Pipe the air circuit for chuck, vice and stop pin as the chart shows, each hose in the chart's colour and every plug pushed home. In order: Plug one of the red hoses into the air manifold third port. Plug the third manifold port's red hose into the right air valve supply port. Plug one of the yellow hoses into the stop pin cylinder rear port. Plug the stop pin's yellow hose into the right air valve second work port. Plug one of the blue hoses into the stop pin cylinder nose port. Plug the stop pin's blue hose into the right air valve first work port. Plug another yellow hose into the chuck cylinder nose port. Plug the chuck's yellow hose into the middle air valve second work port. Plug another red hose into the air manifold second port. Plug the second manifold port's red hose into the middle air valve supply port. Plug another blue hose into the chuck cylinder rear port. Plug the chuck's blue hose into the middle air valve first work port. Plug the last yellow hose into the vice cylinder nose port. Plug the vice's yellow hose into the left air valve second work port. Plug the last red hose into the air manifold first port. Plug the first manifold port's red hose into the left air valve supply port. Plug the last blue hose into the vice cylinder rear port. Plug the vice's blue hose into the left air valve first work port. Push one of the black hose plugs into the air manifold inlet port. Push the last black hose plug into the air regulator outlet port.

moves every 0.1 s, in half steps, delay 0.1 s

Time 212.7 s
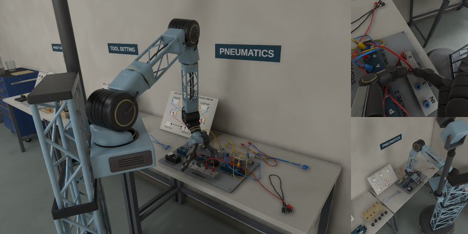C521 R528682542524575438407500464009t500486658i530624658m500518660r470624657e507519553

Rt500504500
Rt500503500
Rt500503500
Rt500503500
Rt500501500
Rt500504496i500499500m500490495r500499502
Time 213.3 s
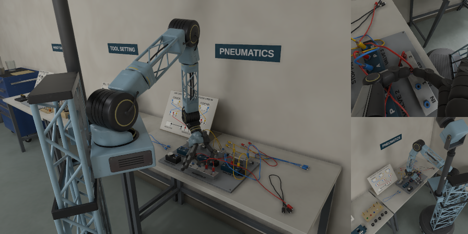C521 R528682542524575438407500464005t500490659i530624658m500518661r470624657e507519553

Rt500509493i500496503m500481490r500496504
Rt500514489i500493506m500475484r500493506
Rt500514490i500493506r500493506
R500504500i500494504r500492506
R500510500i500495504r500492506
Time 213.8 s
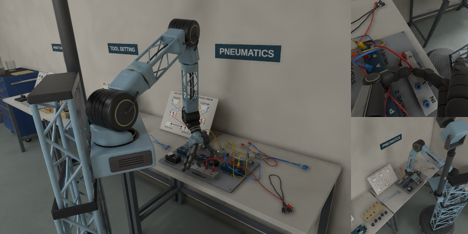C521 R528682542524575438407500464005t500490658i530614666m500518660r470618662e507519553

R500516500i500495503r500492506
R500520498i500494504m500475485r500492505
Ri500495503r500492505
Ri500495503r500492505
R502514498r500492505
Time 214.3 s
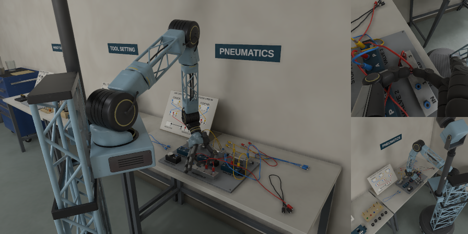C521 R528683542524574438407500464005t500489658i530606672m500518660r470606671e507520553

hold
Ri500497501
R502506498
R500500498
R500496500i500496502
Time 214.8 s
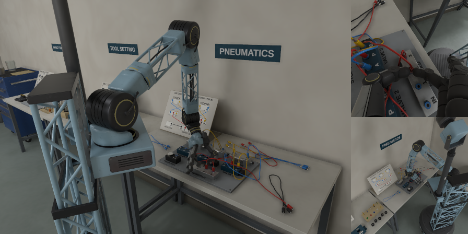C521 R528684542524575438407500464005t500489658i530601674m500517660r470599675e507521553

Ri500495502
R502494500
hold
Rt500515489i500498501
R500498500
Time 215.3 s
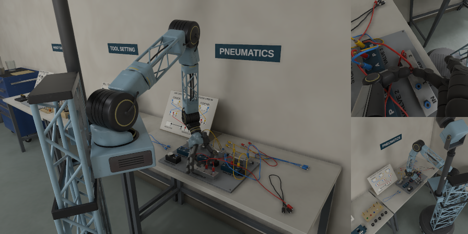C521 R528683542524575438407500464005t500489659i530596676m500517660r470599675e507520553

hold
hold
R500504500e494502506
R500508500
R502506500t500509492i500508496m500481489r500506496
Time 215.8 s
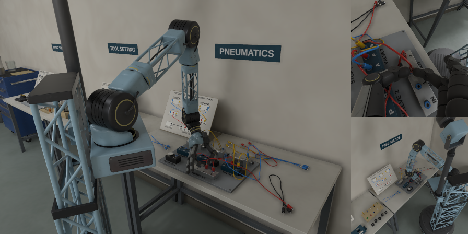C521 R528683542524574438407500464005t500489658i530594676m500517660r470599675e507520554

Rt500498498i500519489m500493496r500518489
R504504500t500490500i500523486m500501499r500519488
R502500502t500488501i500520487m500503500r500515490
R500488506t500488501i500513490m500504501r500507494
R496472512t500491500i500508493r500506495
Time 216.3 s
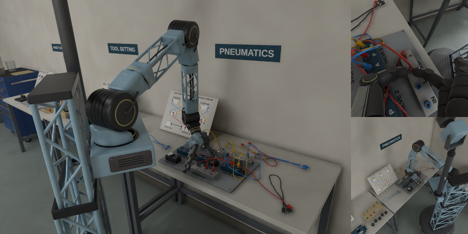C521 R529683542524574438407500464014t500481658i530619662m500519660r470618663e506520553

R494452520m500501500
R498438526t500500499
R514424532t500503500r500504496
R528422532
R524448522r500502498
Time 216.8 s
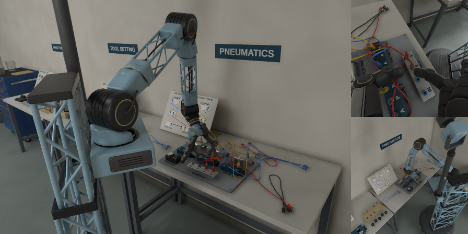C521 R530669549524575438407501464020t500477658i530624657m500520660r470622659e504508548

R510480508r500504496
Rr500503497
Rr500505496
hold
R512486504t500499500m500501500r500504496
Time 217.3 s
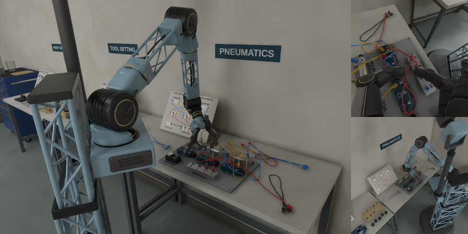C521 R532664550524575438407500464019t500478658i530624657m500520660r470623659e504507547

R534458516r500501499
R556434510500500502500
R566426486498500504500
R574440454496498506500
R576462430496498506500
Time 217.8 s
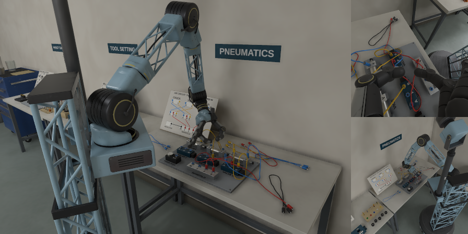C521 R543652550523575438407498464020t500477658i530624657m500521660r470625657e508499537

R580482414496500506500
R582490412496500506500e534490456
R580496412496498506500
R578498414496498506500
R580500412496498506500
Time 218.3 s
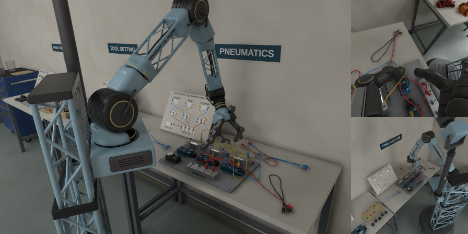C521 R563648529519574435408492463020t500477658i530624657m500521660r470625657e517497525

R582500410496498506500
R580504412496498504500
R580508414498498504500
R580514414
R580520412
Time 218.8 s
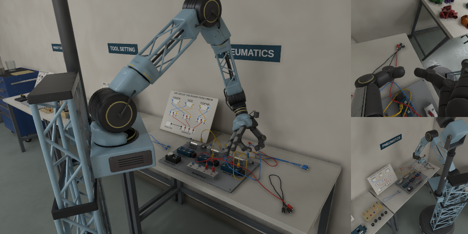C521 R583649507516573434409486462021t500477658i530624657m500521660r470625657e528499513

R574536420
R566556428498498498500
R554578442e544564500
R536598462500496500500e544578514
R522606478
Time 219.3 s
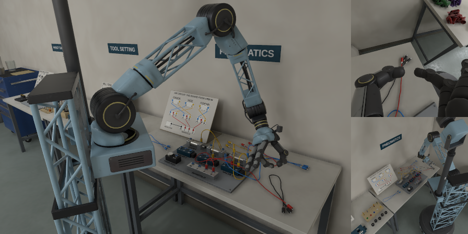C521 R600662488516572433409485462021t500477658i530624657m500521660r470625657e540513509

R512604490
R506578494
R500538498
R498508500502498498500
hold
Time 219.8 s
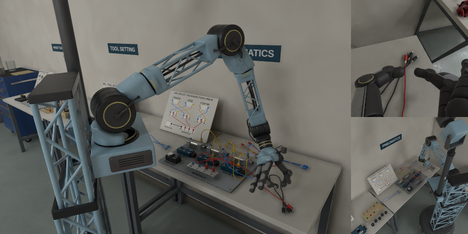C521 R602681486517572433409485461021t500477658i530624657m500521660r470625657e545525512

hold
R508512486
R516524470
R522534460
R522534460
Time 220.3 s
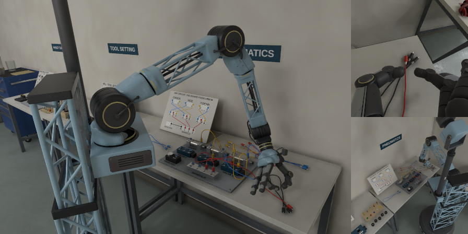C521 R604684482517573434409486460021t500477658i530624657m500521660r470625657e547529510

R520532462
R518532464
R512534476
R506534492
R500528500
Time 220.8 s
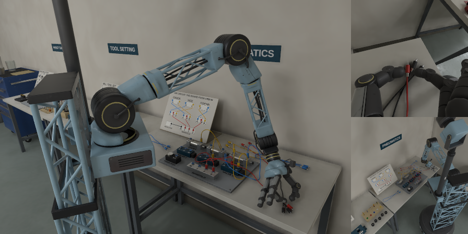C521 R608692474517573434409486461021t500477658i530624657m500521660r470625657e551537507

R500520500
R500512500
hold
R500504502
hold
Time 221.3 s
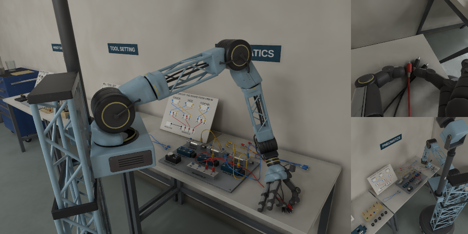C521 R608696474518573434409486460020t500477658i530624657m500521660r470625657e552539507

hold
Rt500499500m500501501
hold
hold
R498504500
